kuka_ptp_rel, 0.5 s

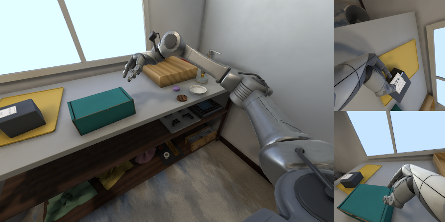R joints 68 53 -41 78 -76 57 -147, 700 -83 154, -19 72 -67, 97 26 0, 14, tips 15 29 134, 16 72 135, 7 47 80, -11 43 71. L joints 77 101 -97 90 -18 34 -112, 657 466 114, 53 -84 -10, -39 -35 85, 10, tips 16 -32 134, 17 -68 135, 6 -47 80, -11 -43 71. Torso joints 481. Base. Head -22 38. Camera 134 -31 392, 72 -30 -62, -38 -92 0

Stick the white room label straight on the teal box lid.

L: PTP_REL {A1 0.41, A2 -0.83, A3 -2.55, A4 2.41, A5 1.73, A6 -2.56, A7 17.81}
L: GRIP(10.0)
